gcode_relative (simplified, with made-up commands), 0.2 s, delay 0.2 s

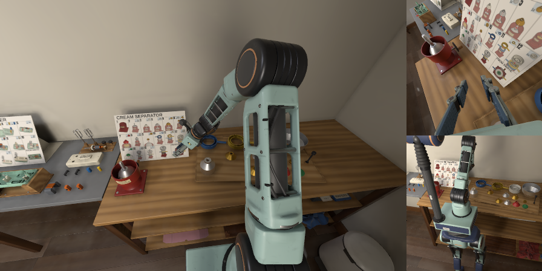R 541 204 177, 22 55 -81, 93 -38 -1, 40. Base. Camera 3 126 761, 74 -8 -67, -11 -99 0

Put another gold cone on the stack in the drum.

G91 G1 X9.8 Y-45.4 Z-10.4
